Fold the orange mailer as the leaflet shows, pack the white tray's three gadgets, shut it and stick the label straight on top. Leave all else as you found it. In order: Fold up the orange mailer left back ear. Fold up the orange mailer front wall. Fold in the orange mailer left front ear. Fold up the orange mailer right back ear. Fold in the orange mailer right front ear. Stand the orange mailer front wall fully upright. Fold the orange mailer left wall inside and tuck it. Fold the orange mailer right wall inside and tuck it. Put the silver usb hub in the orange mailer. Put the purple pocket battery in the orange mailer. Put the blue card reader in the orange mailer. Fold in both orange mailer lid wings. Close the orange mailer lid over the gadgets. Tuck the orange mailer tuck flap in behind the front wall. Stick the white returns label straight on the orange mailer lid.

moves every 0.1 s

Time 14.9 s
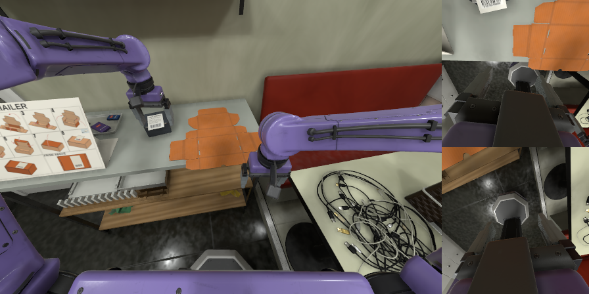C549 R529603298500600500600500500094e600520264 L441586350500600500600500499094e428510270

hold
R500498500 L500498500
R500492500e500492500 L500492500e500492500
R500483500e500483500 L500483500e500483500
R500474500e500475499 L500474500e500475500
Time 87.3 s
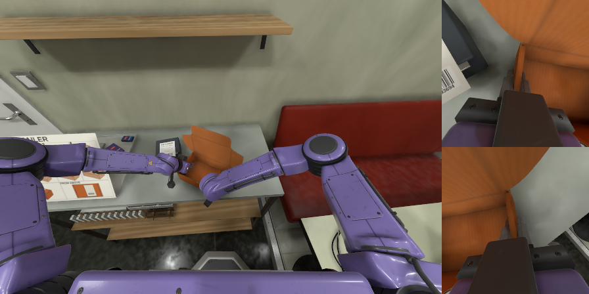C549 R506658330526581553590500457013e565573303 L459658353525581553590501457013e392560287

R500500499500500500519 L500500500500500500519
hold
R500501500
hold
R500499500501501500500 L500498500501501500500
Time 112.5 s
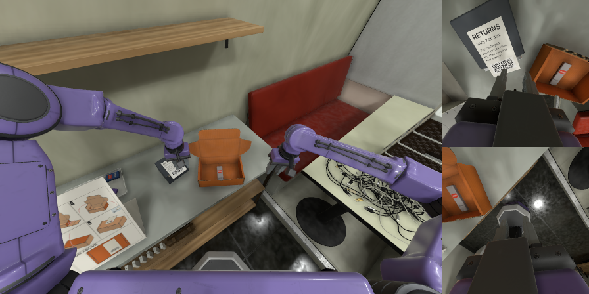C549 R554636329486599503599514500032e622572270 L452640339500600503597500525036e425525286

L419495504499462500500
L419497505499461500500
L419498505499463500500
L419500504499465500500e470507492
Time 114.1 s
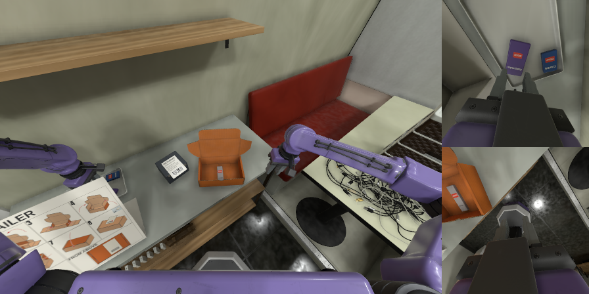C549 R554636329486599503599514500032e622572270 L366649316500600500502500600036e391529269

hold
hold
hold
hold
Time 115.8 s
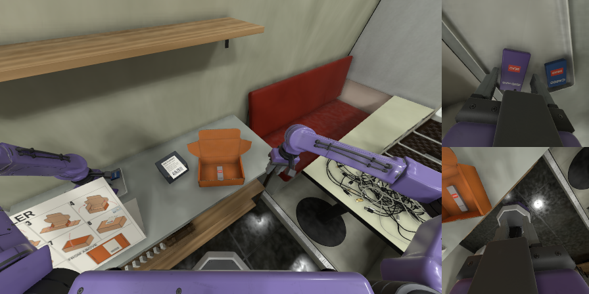C549 R554636329486599503599514500032e622572269 L364665317500600499506501600071e387541274

L501507500
hold
hold
hold
hold
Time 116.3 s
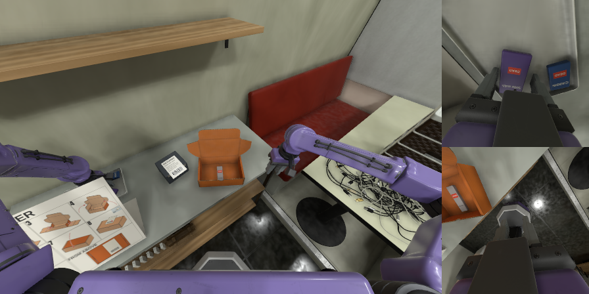C549 R554636329486599503599514500032e622572270 L364666317500600500506500600071e387542275

L500500500500500500460
L500500500500500500460
L500500500500500500460
L500500500500500500490
L500491499500500499490
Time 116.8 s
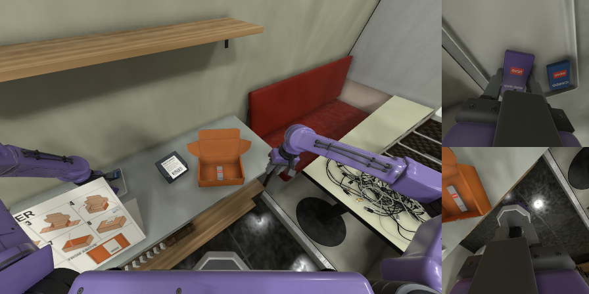C549 R554636329486599503599514500032e622572270 L364666317500600500506500600051e387542275

L500475499500500499490e500483487
L507459504501502500500e506472485
L520450512500506500500
L535451524500512500500
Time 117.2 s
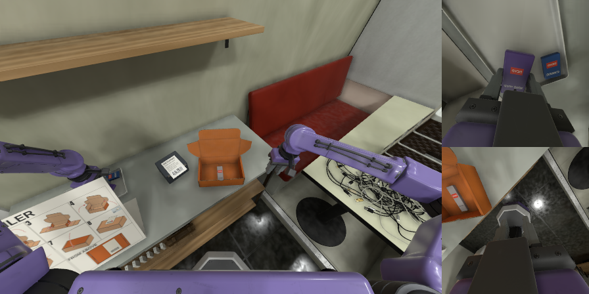C549 R554636329486599503599514500032e622572270 L366655319500600501508499600051e389535271

L547459537499518500500
L555468547499522500500
L557473552500524500500
L561477546500526500500
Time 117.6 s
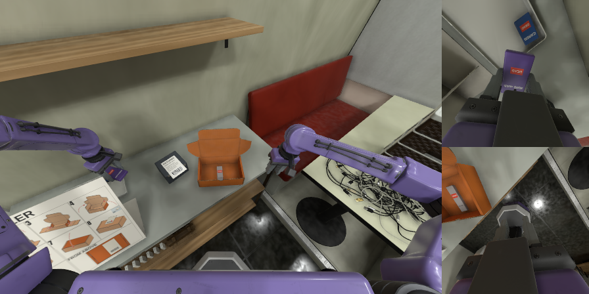C549 R554636329486599503599514500032e622572269 L383643333500600500531500595051e398529275

L568483532501528500500e523494513
L575489516500530500500
L579494503500531499500
L581496498500532499500
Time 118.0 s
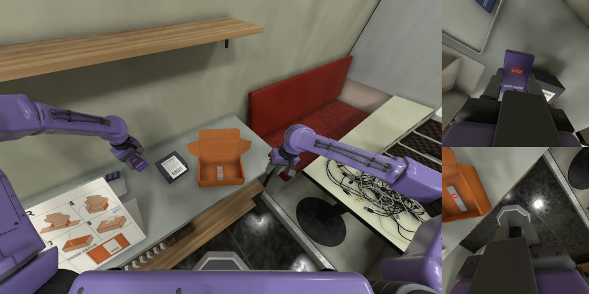C549 R554636329486599503599514500032e622572270 L407639341500600500561500579051e407526280

L582498495500532499500
L582499495500534500500e528495509
L582501493500537500500
L582503493500538499500
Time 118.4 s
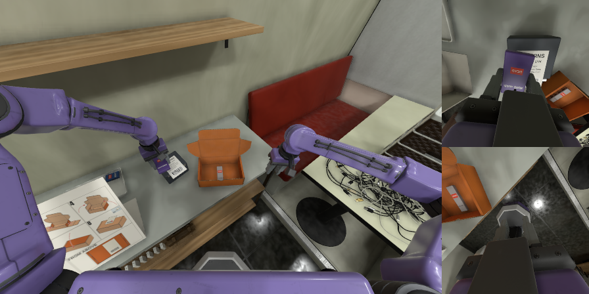C549 R554636329486599503599514500032e622572270 L435638339499600500587501549051e417524283

L582504494500536499500
L582504498500528499500
L582503503500518499500e542512516
L582503507500509499500e546515515
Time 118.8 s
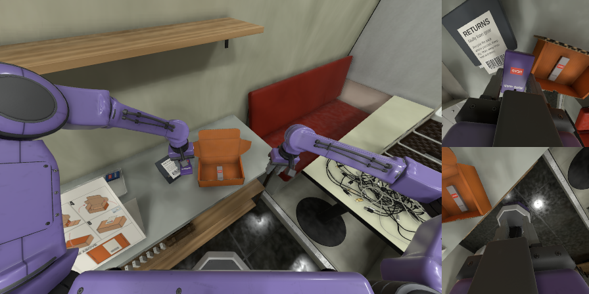C549 R554636329486599503599514500032e622572270 L463640338500600500599500515051e431526288

L582502509501505499500e548518514
L582502510501504499500e550521512
L582502510501503499500e551525510
L577509510500503499500e549532509
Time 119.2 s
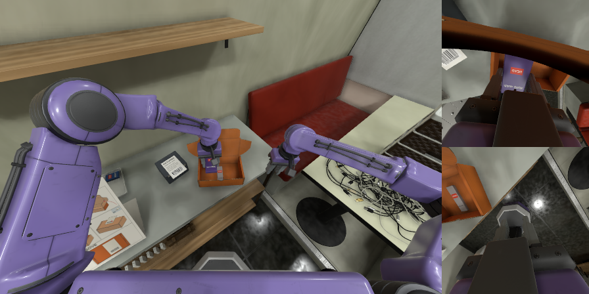C549 R554636329486599503599514500032e622572270 L487640341500600500600500509051e447533292

L568522510e545541510
L551538508e532549513
L531552507501500499500e517554515
L514555504e506551514
